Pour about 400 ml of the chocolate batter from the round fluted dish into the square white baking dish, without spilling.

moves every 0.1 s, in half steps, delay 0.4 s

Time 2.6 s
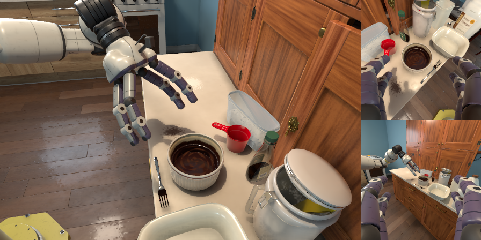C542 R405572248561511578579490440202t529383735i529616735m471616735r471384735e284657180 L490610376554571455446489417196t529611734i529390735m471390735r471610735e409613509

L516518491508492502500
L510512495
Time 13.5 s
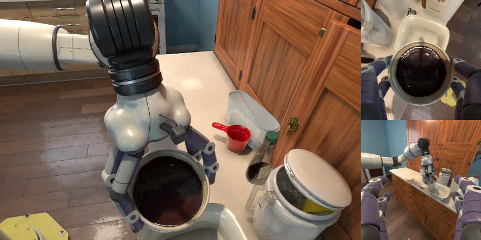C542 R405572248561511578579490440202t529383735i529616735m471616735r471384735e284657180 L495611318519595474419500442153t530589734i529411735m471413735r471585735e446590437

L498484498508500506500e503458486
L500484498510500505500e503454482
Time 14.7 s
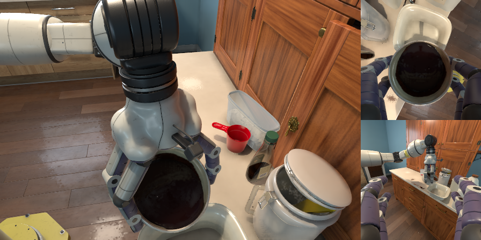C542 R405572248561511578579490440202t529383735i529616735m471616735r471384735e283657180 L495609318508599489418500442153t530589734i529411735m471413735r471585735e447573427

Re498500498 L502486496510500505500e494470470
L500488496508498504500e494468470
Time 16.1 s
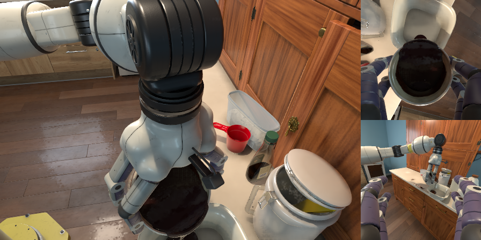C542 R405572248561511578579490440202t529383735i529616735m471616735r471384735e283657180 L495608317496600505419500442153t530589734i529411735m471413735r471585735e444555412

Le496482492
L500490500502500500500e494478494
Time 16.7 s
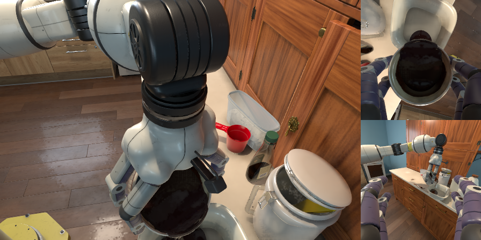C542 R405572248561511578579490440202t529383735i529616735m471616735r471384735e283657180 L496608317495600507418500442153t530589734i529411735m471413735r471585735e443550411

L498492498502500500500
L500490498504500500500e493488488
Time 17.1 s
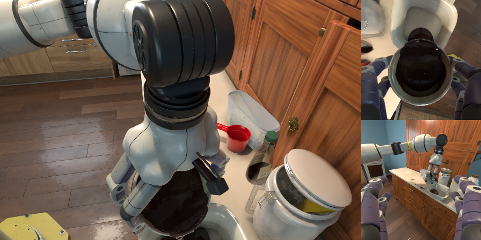C542 R405572248561511578579490440202t529383735i529616735m471616735r471384735e283657180 L496608317494599508418500442153t530589734i529411735m471413735r471585735e442548409

L500490500502500502500e492484492
Le494486492
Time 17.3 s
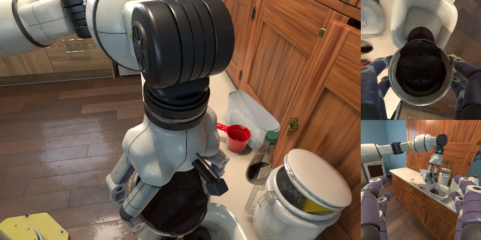C542 R405572248561511578579490440202t529383735i529616735m471616735r471384735e283657180 L496608317494599509419500442153t530589734i529411735m471413735r471585735e442547409

L498488498502500500500
L498488500504500500500
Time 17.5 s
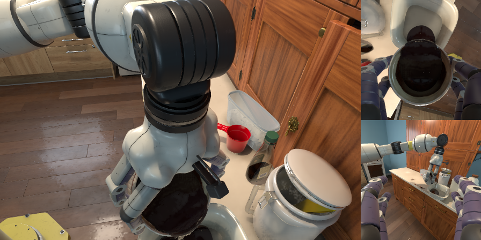C542 R405572248561511578579490440202t529383735i529616735m471616735r471384735e283657180 L496608317493599510418500442153t530589734i529411735m471413735r471585735e441546407

hold
L500492500502500502500
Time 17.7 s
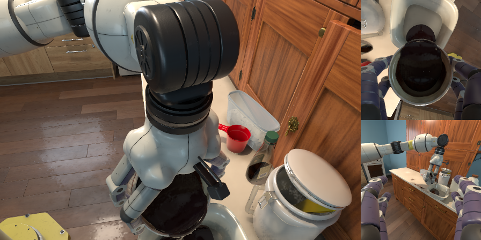C542 R405572248561511578579490440202t529383735i529616735m471616735r471384735e283657180 L496608317492599511418500442153t530589734i529411735m471413735r471585735e441545406

L500492500502500502500
L500492498502500502500
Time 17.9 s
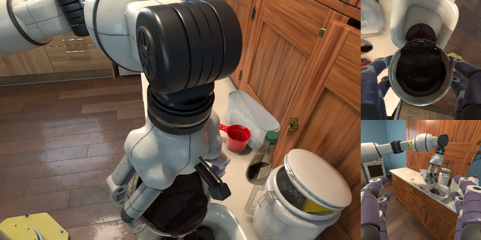C542 R405572248561511578579490440202t529383735i529616735m471616735r471384735e283657180 L496608317492599511419500442153t530589734i529411735m471413735r471585735e441544406

hold
L498490500504500502500
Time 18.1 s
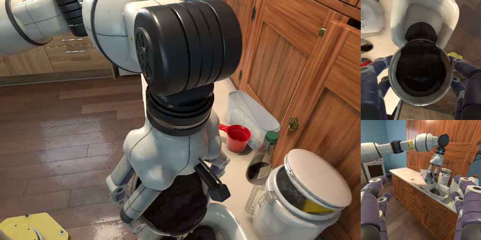C542 R405572248561511578579490440202t529383735i529616735m471616735r471384735e283657180 L496608317492599512419501442153t530589734i529411735m471413735r471585735e440544405

hold
L500490498
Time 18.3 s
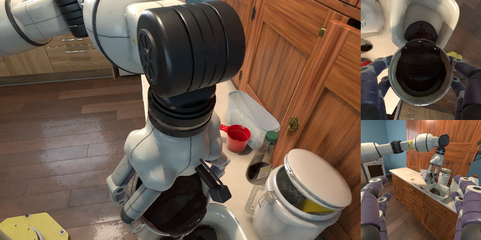C542 R405572248561511578579490440202t529383735i529616735m471616735r471384735e283657180 L496608317491599513418500442153t530589734i529411735m471413735r471585735e440544404

hold
hold
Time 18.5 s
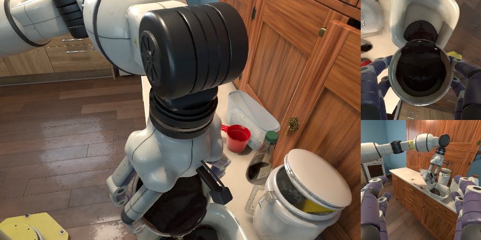C542 R405572248561511578579490440202t529383735i529616735m471616735r471384735e283657180 L496608316490599513418500442153t530589734i529411735m471413735r471585735e440544403

hold
hold
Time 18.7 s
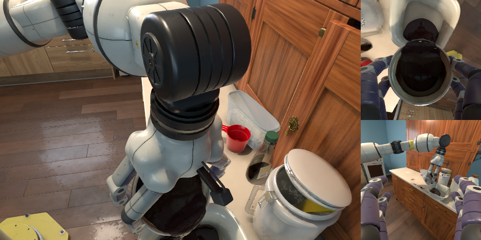C542 R405572248561511578579490440202t529383735i529616735m471616735r471384735e283657180 L496608317490598514419500442153t530589734i529411735m471413735r471585735e440544402

hold
hold
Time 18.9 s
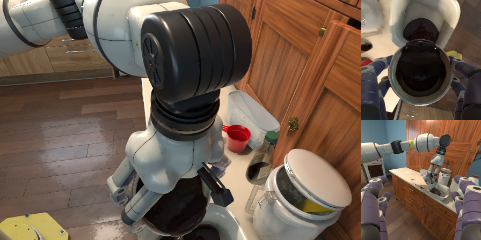C542 R405572248561511578579490440202t529383735i529616735m471616735r471384735e283657180 L496608317490598514419500442153t530589734i529411735m471413735r471585735e440544401

hold
hold
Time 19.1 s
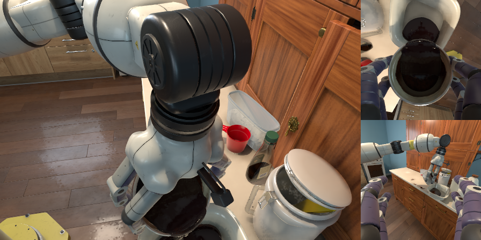C542 R405572248561511578579490440202t529383735i529616735m471616735r471384735e283657180 L496608317490598514418500442153t530589734i529411735m471413735r471585735e440544401

hold
L498492500502500502500e495492490
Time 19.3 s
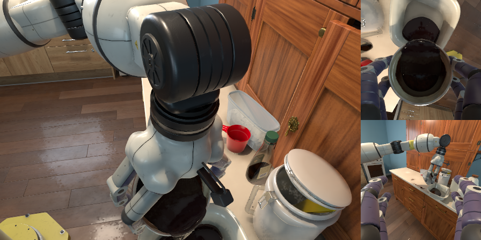C542 R405572248561511578579490440202t529383735i529616735m471616735r471384735e283657180 L496608317490598514418500442153t530589734i529411735m471413735r471585735e440544402

L498492498504500504500e491488479
L500490498506500504500e488488471
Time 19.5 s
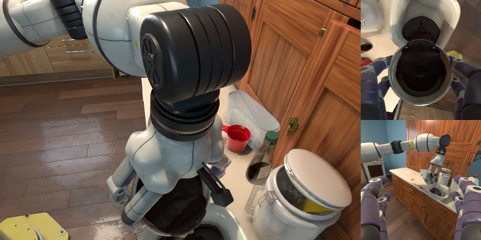C542 R405572248561511578579490440202t529383735i529616735m471616735r471384735e283657180 L496608317490598514418500442153t530589734i529411735m471413735r471585735e440544402

L500490498506500504500e488486467
L500490498506500504500e488492469
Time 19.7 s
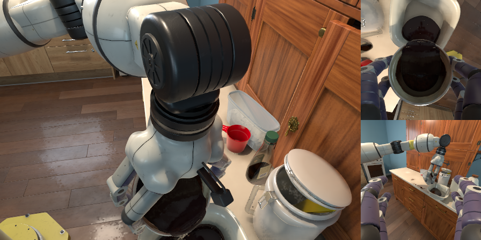C542 R405572248561511578579490440202t529383735i529616735m471616735r471384735e283657180 L496608317490598514419500442153t530589734i529411735m471413735r471585735e440544402

L500490498506500502500e490494471
Le493494484
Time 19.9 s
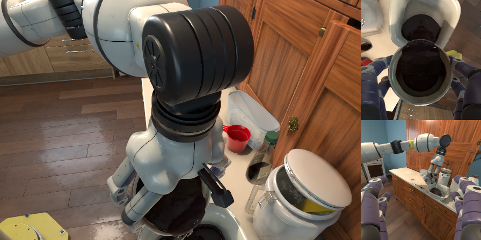C542 R405572248561511578579490440202t529383735i529616735m471616735r471384735e283657180 L496608317489598515419500442153t530589734i529411735m471413735r471585735e439543400

hold
L498490502502500500500
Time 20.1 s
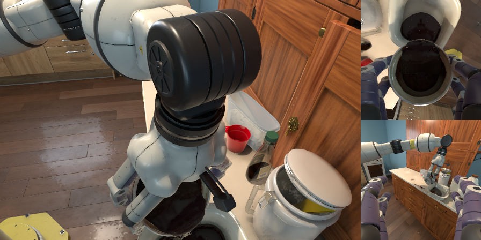C542 R405572248561511578579490440202t529383735i529616735m471616735r471384735e283657180 L496608317487598517419499442153t530589734i529411735m471413735r471585735e438543397

hold
L500492500
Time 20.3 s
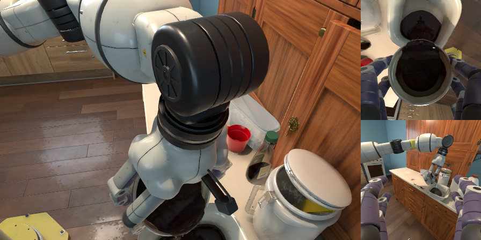C542 R405572248561511578579490440202t529383735i529616735m471616735r471384735e283657180 L496608317486597519419499442153t530589734i529411735m471413735r471585735e438543394

hold
hold
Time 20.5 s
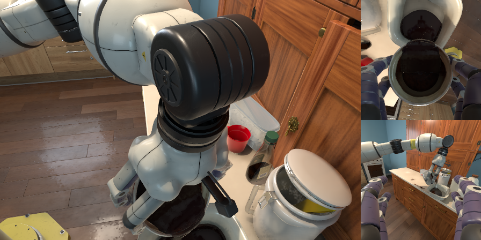C542 R405572248561511578579490440202t529383735i529616735m471616735r471384735e283657180 L496608316486597520419500442153t530589734i529411735m471413735r471585735e437542394

hold
hold
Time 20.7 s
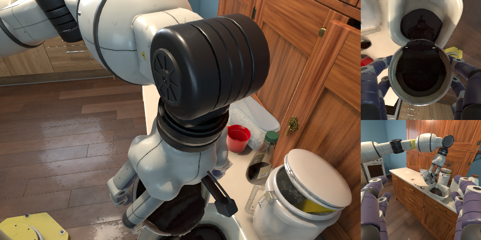C542 R405572248561511578579490440202t529383735i529616735m471616735r471384735e283657180 L496608317486597520419500442153t530589734i529411735m471413735r471585735e437542393

hold
hold
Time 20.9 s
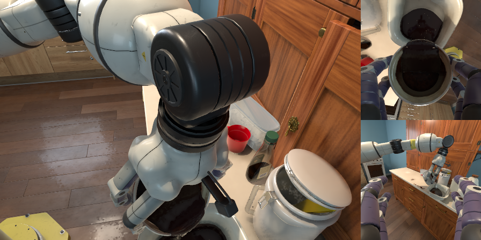C542 R405572248561511578579490440202t529383735i529616735m471616735r471384735e283657180 L496608317486597520419500442153t530589734i529411735m471413735r471585735e437542393

L500492498502500502500e493496486
L500490498504500504500e488494475
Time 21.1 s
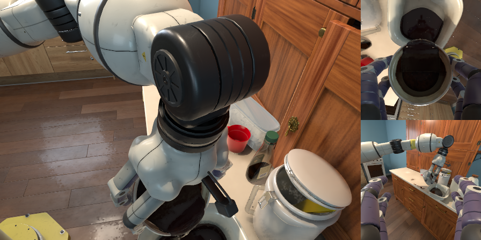C542 R405572248561511578579490440202t529383735i529616735m471616735r471384735e283657180 L496608317486597520419500442153t530589734i529411735m471413735r471585735e437542393

L500490496506500504500e484490463
L500490496508500504500e481494455
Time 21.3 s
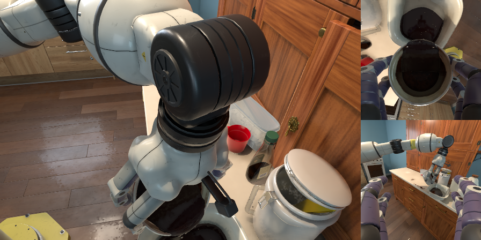C542 R405572248561511578579490440202t529383735i529616735m471616735r471384735e283657180 L496608317486597520419500442153t530589734i529411735m471413735r471585735e437542393

L500490496508500504500e483502455
L500490496508500504500e486506461
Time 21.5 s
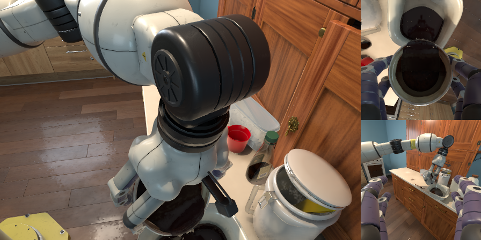C542 R405572248561511578579490440202t529383735i529616735m471616735r471384735e283657180 L496608317486597520419500442153t530589734i529411735m471413735r471585735e437542393

Re502504504 L500490498e486502463
L500490498506502502500e482500465
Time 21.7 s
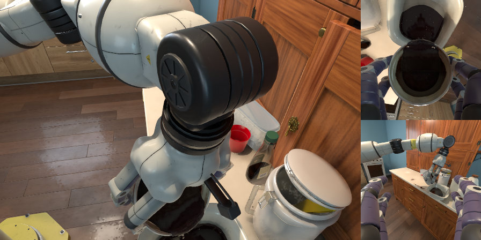C542 R405572248561511578579490440202t529383735i529616735m471616735r471384735e283657180 L496607317484596522419499442153t530589734i529411735m471413735r471585735e436542390

R498500500 L500492498506502502500e482498461
L502490496506500502500e477492457
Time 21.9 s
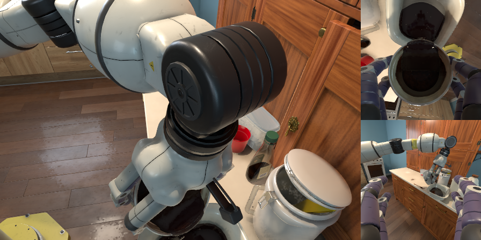C542 R405572248561511578579490440202t529383735i529616735m471616735r471384735e283657180 L496607316482595524419499442153t530589734i529411735m471413735r471585735e435542385

L502488498506500502500e473492453
L500488498506500502500e473494453
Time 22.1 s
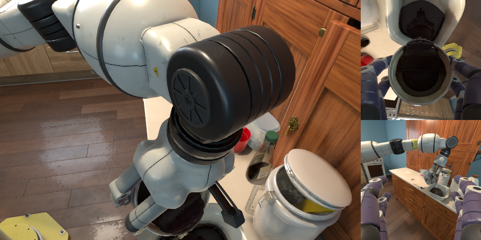C542 R405572248561511578579490440202t529383735i529616735m471616735r471384735e283657180 L496607316481595525419499442153t530589734i529411735m471413735r471585735e434542382

L502492498506500502500e471496450
L502492496506500500500e469496446
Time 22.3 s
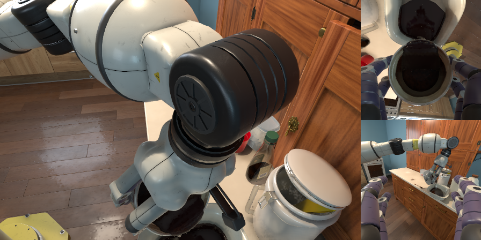C542 R405572248561511578579490440202t529383735i529616735m471616735r471384735e284657180 L496607316480594527418499442153t530589734i529411735m471413735r471585735e432543379

L500490496506500500500e469502448
L500488498e471502458
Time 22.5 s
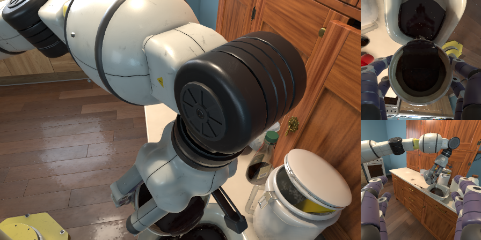C542 R405572248561511578579490440202t529383735i529616735m471616735r471384735e284657180 L496606316479594528419499442153t530589734i529411735m471413735r471585735e430542374

L500490502502500496500e488474497
L498492504498500494500e498446538
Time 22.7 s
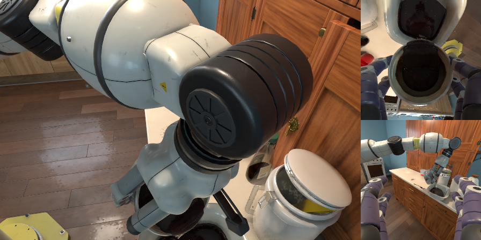C542 R405572248561511578579490440202t529383735i529616735m471616735r471384735e284657180 L496606316477593529419499442153t530589734i529411735m471413735r471585735e428542369

L496498508492500492500
L494500508483500489500e516410605
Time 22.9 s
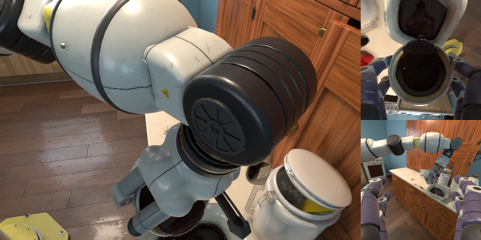C542 R405572248561511578579490440202t529383735i529616735m471616735r471384735e283657180 L496606316477592530419499442152t530588734i529411735m471413735r471585735e425542364

L494496506479500487500e517422623
L492490506475500485500
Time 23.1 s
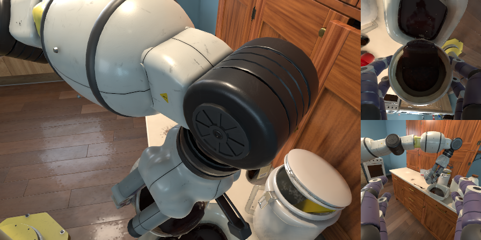C542 R405572248561511578579490440202t529383735i529616735m471616735r471384735e284657180 L497606315478592531419500442152t530588734i529411735m471413735r471585735e424540363

L494488502473500486500e519454627
L494488502473500488500e519472627
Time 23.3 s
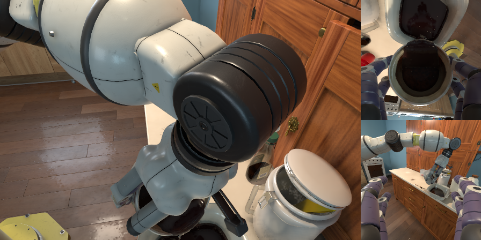C542 R405572248561511578579490440202t529383735i529616735m471616735r471384735e284657180 L496607316480594529419501442153t530588734i529411735m471413735r471585735e424533370

L496488504473500488500e521488621
L494490506473500490500e519498617
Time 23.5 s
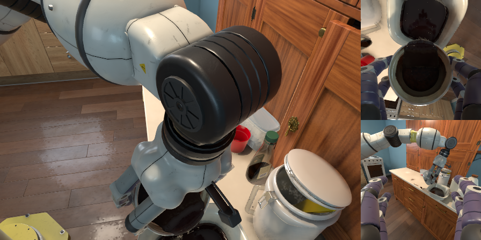C542 R405572248561511578579490440202t529383735i529616735m471616735r471384735e283658180 L496608317486596524419502442153t530588734i529410735m471413735r471585735e426524382

L492492506473500490500e517510615
L492494508475500487500e512510609
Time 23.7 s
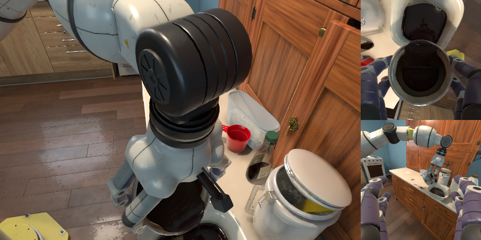C542 R405572248561511578579490440202t529383735i529616735m471616735r471384735e283658180 L496608317492598516419503442153t530588734i529410735m471413735r471585735e427518394

L494494508475500487500e504504598
L492492504475502487500e497500592
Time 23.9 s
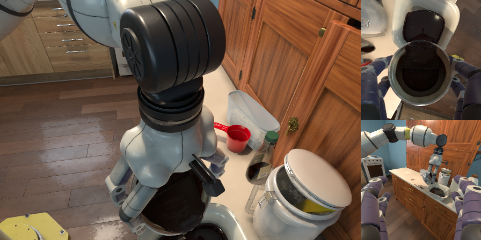C542 R405572248561511578579490440202t529383735i529616735m471616735r471384735e283658180 L496608317498600508419503442153t530588734i529411735m471413735r471585735e429516407

L492496506475502489500e495504586
L496498504477502489500e495506580
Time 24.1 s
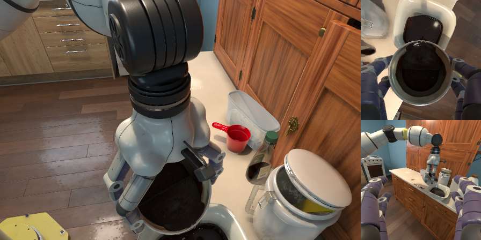C542 R405572248561511578579490440202t529383735i529616735m471616735r471384735e283658180 L495609317504600499419502442153t530588734i529411735m471413735r471585735e431516419

L496500504479500489500
L496500502481500491500
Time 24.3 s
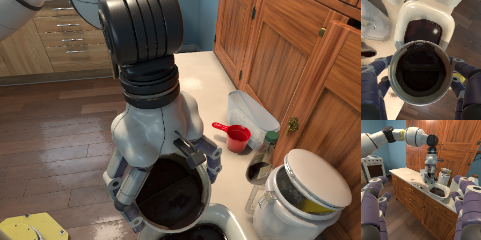C542 R405572248561511578579490440202t529383735i529616735m471616735r471384735e284657180 L495609318510599491419503442153t530588734i529411735m471413735r471585735e431516429

L496500502484502493500e495508548
L500500500488502495500
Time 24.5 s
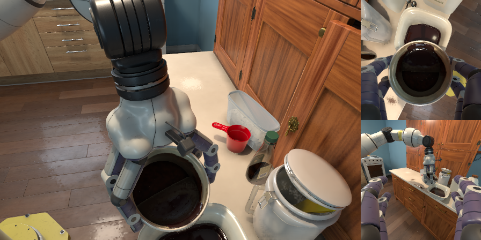C542 R405572248561511578579490440202t529383735i529616735m471616735r471384735e284658180 L495610318515597483419502442153t530589734i529411735m471413735r471585735e430516438

L498498500490502497500
L498496500494500498500
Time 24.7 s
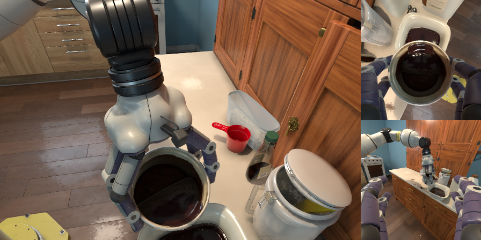C542 R405572248561511578579490440202t529383735i529616735m471616735r471384735e283657180 L495611318519595476419502442153t530589734i529411735m471413735r471585735e430517445

hold
hold
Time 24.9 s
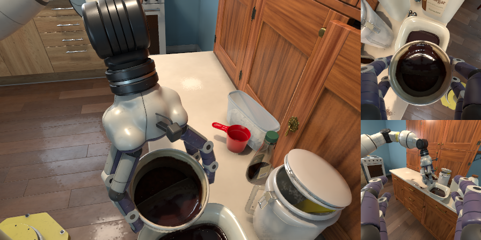C542 R405572248561511578579490440202t529383735i529616735m471616735r471384735e283658180 L495612318522593470419501442153t530588734i529411735m471413735r471585735e429518450

hold
L498492500
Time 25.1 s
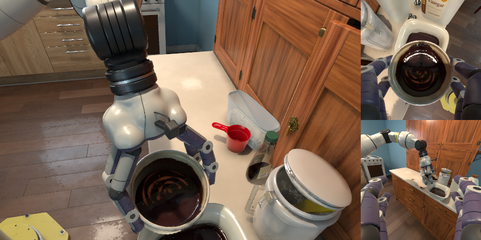C542 R405572248561511578579490440202t529383735i529616735m471616735r471384735e284657180 L495612318524591467418501442153t530588734i529411735m471413735r471585735e429518453

hold
hold
